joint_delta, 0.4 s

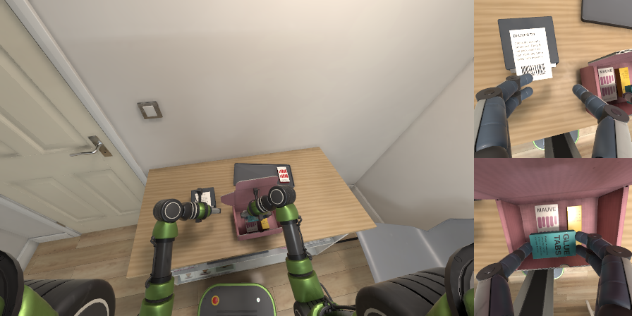R joints -11 -5 121 41 -102 102, 425 -85 110, 16 3 -99, 17 -99 0, 64, tips 0 -40 145, 12 41 147, -12 41 146. L joints 0 -14 130 47 -92 89, 439 126 138, 42 -11 -90, -8 -99 9, 62, tips 0 40 145, 12 -39 147, -12 -39 146. Torso joints 629. Base. Camera 111 -1 853, 67 -1 -74, -1 -100 0

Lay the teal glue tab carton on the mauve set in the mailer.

R500484419490574437485t500513498i500488499m500488499 L500500500500500500501t500500500i500499500m500500500 B500500500
